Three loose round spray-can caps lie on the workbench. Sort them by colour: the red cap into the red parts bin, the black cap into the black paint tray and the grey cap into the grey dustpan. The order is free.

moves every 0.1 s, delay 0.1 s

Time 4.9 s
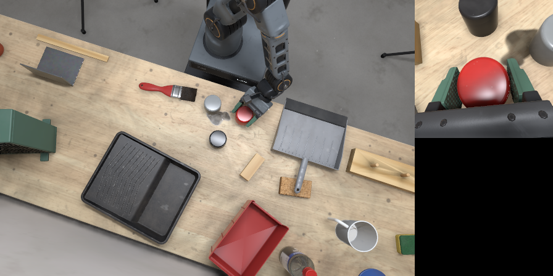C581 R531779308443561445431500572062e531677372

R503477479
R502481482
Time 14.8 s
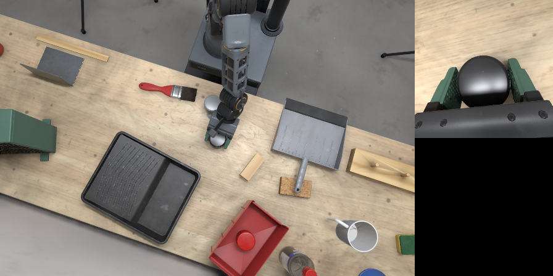C581 R509786288474573436408500538063e518678365

hold
hold
R497488496500498500496
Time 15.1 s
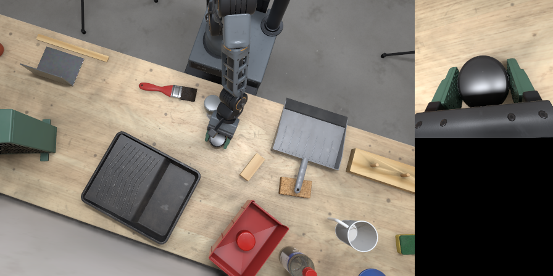C581 R509786288474573436408500538062e518678365

R493477491499495500500
R489472488499493500500
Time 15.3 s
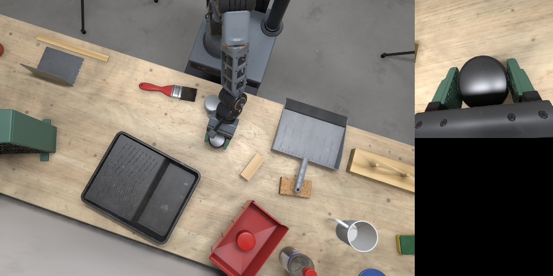C581 R507781286476572435406500535062e517676369

R487471486499493500500
R487475486499494500500
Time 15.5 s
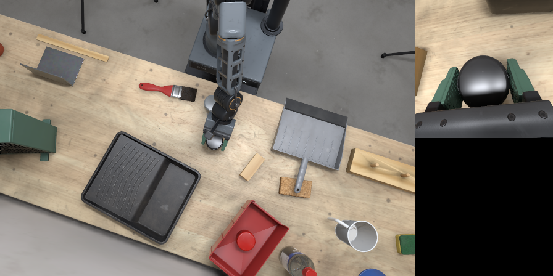C581 R504775283480572433404500529062e515675373

R489481487499495501500
R493489492
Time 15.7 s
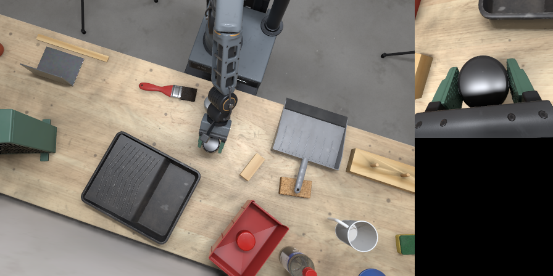C581 R502771280482571432403500525062e515675375

hold
hold
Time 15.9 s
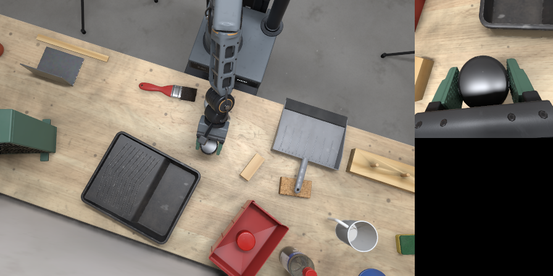C581 R501770280482571432403499525061e515675375

hold
R493494491500498500500
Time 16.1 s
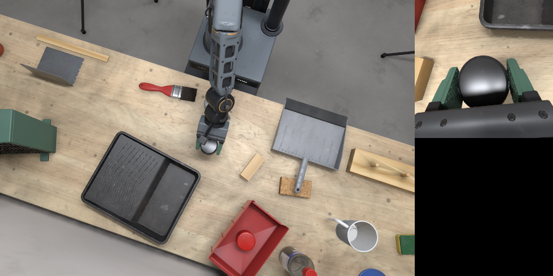C581 R501770280482571432403499525061e515675375

R486488483499496500500
R483489482499495499500
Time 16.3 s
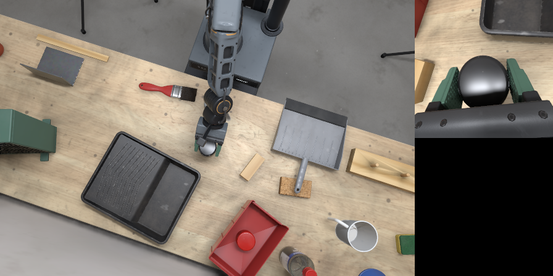C581 R498767276484571431402500522061e514675374

R485490484500496500500
R486491485500496500500
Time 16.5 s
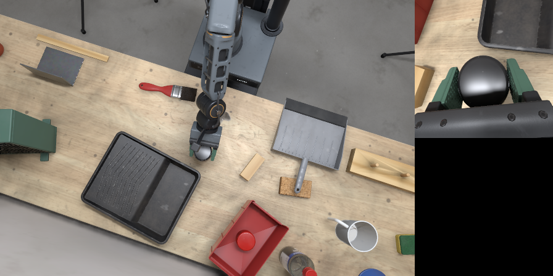C581 R494765272487571431402500519061e512676372

R485491484499495500500
R479492476499492500500
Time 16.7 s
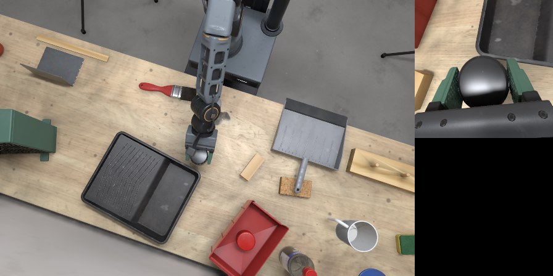C581 R491763269489571430401500515061e511676370

R472494468499489500500
R467498464499487500500
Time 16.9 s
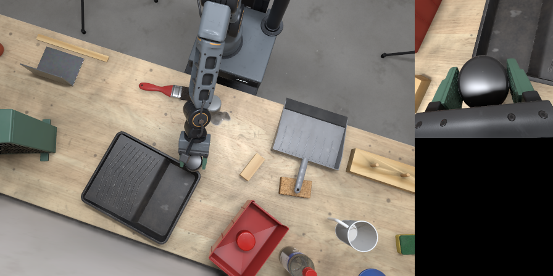C581 R485762262495571429400500507061e508678364

R467503465499485500500
R470511468499484500500
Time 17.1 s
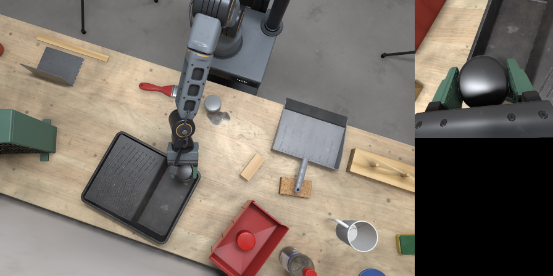C581 R477763254504570429400500495061e502682357

R472518471500484500500
R477523475500485500500
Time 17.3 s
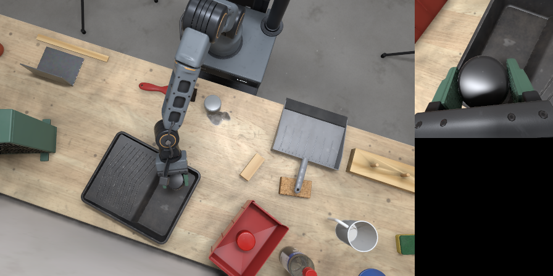C581 R471767248513571430402500483061e496688349

R482527480500487500500
R488527484501490500500
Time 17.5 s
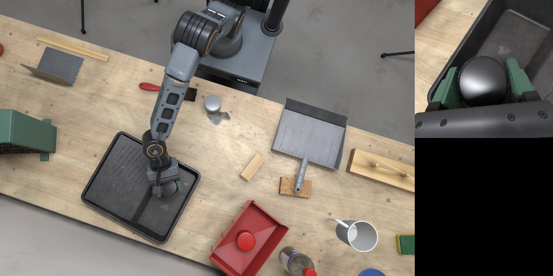C581 R467773243520571432404500472061e491695343

R493525486501492500500
R496522489501493501500
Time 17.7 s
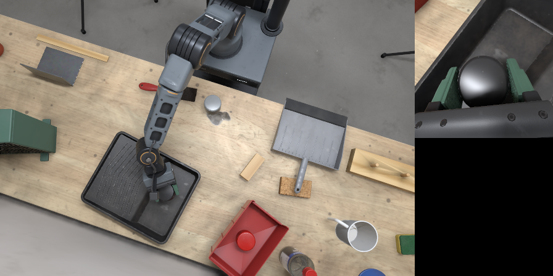C581 R465778240524571434406501466061e488701339

R498519492501494501500
R499515494501496500500
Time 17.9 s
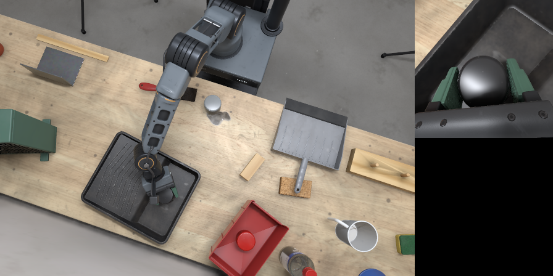C581 R465783238527572436408500461061e486705336

R499511496500498500521
R500506498500499500500
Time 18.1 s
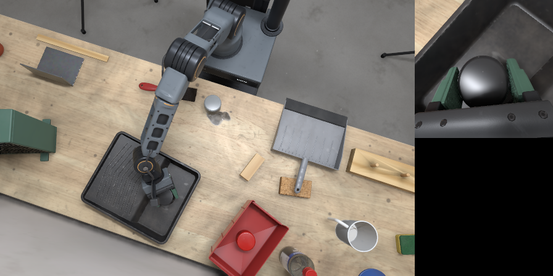C581 R464785237528572437408501460061e485708334

hold
hold
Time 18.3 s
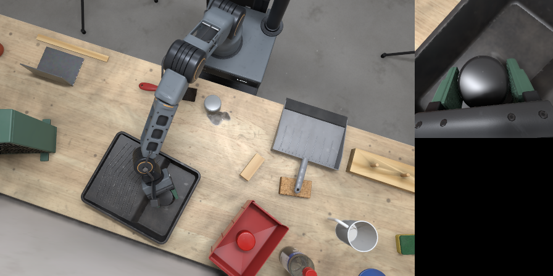C581 R464786237528572437409501459062e485708334

hold
hold
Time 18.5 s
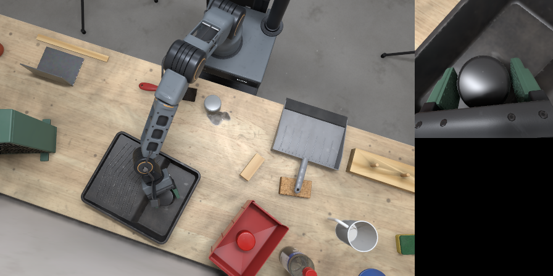C581 R464786237529572437409501459080e485708334

hold
hold
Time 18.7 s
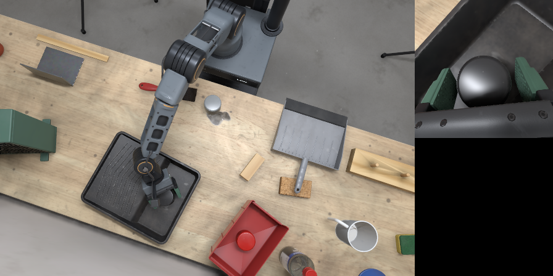C581 R464786237529572437409501459082e485708334

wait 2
R497491505499499500500
R494481511499499500512
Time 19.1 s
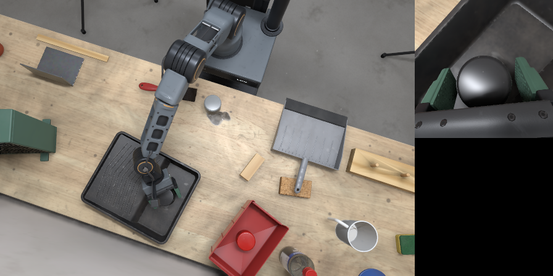C581 R464784238529572437409501459082e485707335

R493474519499498500500
R495471524498497500500
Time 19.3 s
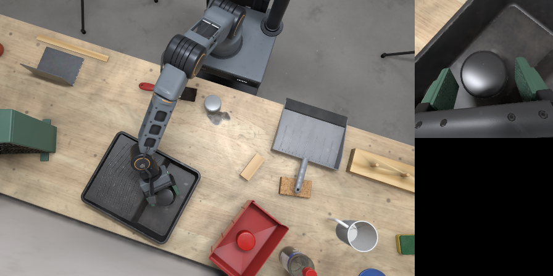C581 R462779242530571437409500458082e485703339

R502470531498495499500
R507471539499493499500
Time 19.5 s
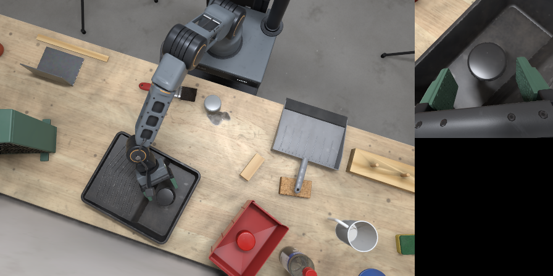C581 R463772249532570436411500455094e486697344

R514478544499491499500
R518486546499489499500
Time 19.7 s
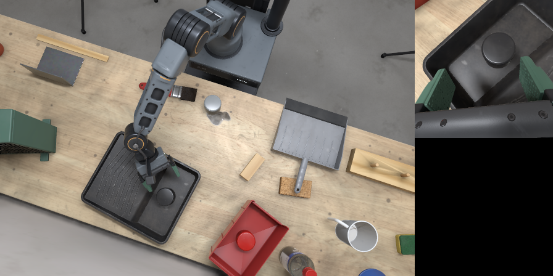C581 R465767258537569438414500449094e488690351

R521494547500488499500
R522499548500488500500
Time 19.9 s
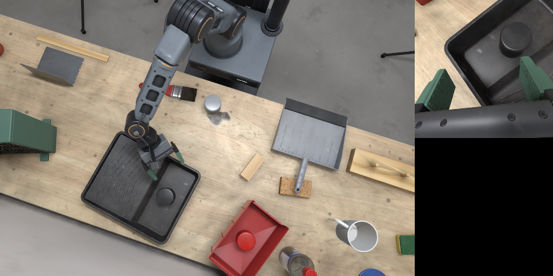C581 R470765269542569441419500442094e491686357

R523501549500489500500
R523503549500489499500
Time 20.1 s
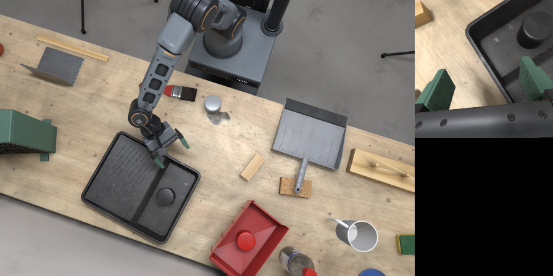C581 R475765279547568444424499436094e494682363

R523505548500488499500
R523505548500488500500
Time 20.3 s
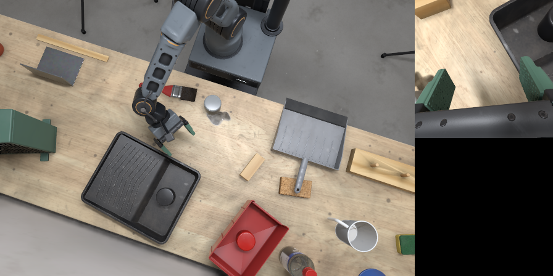C581 R480766290552568448429499429094e497679368

R523505548501489500500
R523505547501489500500
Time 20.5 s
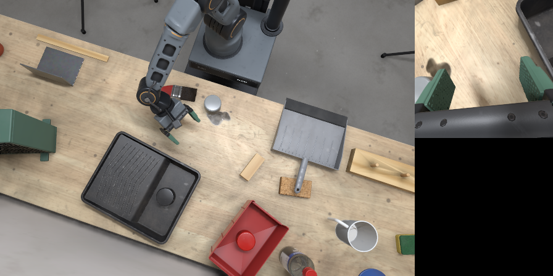C581 R485767301556568452435499424094e500677373

R521505544500489500500
R519505540500490500500
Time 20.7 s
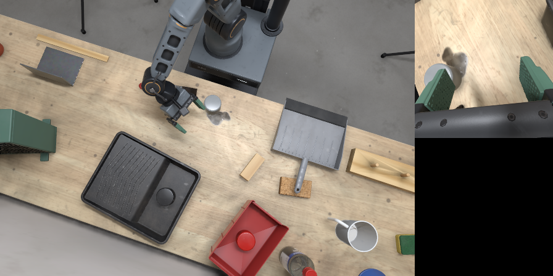C581 R490768310559568457442499419094e503675378

R517505535501492499500
R515505531501493500500
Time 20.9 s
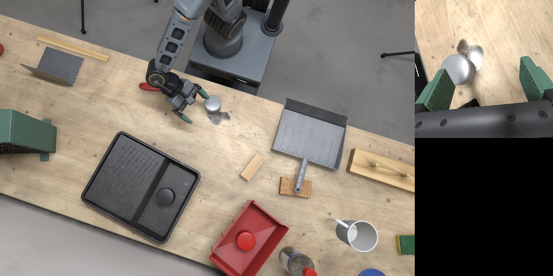C581 R494769318562568460447499415094e505674381

R513503527501493500500
R510502521501495500500
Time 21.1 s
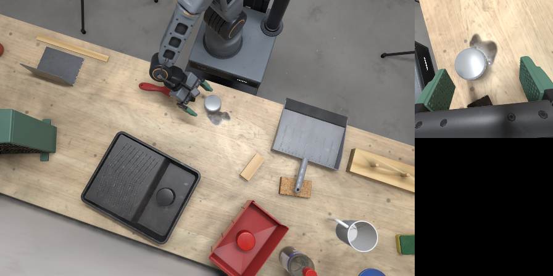C581 R497769324564568464451499413094e507674384

R506502512500497500500
hold
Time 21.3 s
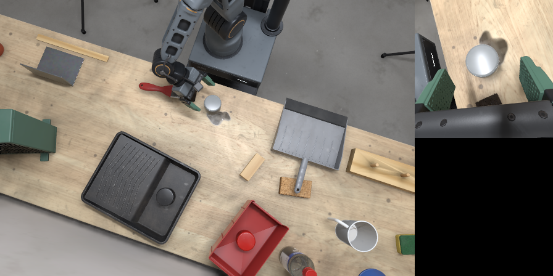C581 R498770327564568465453499412094e508674385

hold
hold
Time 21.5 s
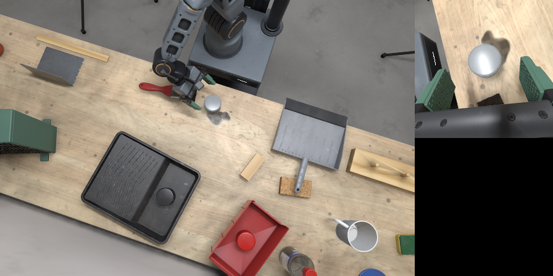C581 R499770328565568465453499412094e509674385

R505511497501500500500
R510522494501500501500
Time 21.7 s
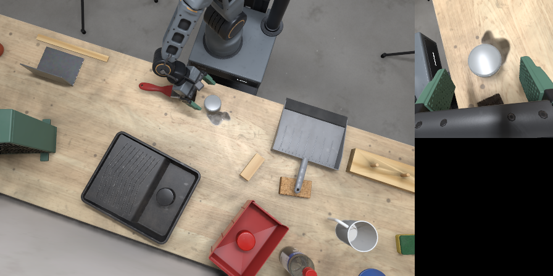C581 R499772327565568465453500412094e507674384

R512525493501499501500
R512523493
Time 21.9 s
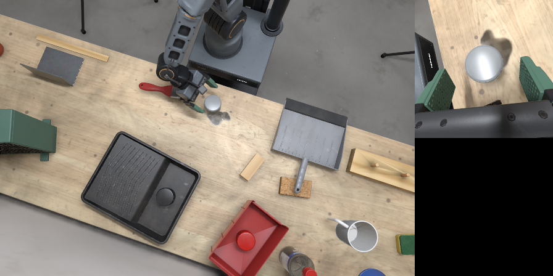C581 R502777325564569467454500411094e505675380

R511521493500501500500
R511518494
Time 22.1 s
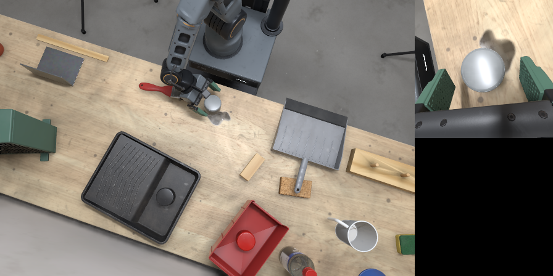C581 R505782324564569466454500411094e502676375

R509514496500501499500
R506510497
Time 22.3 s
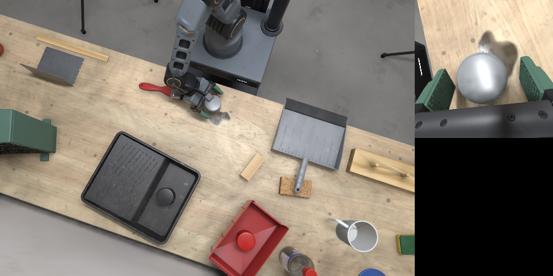C581 R507786323565568466453501412094e500677372

R503505498
hold
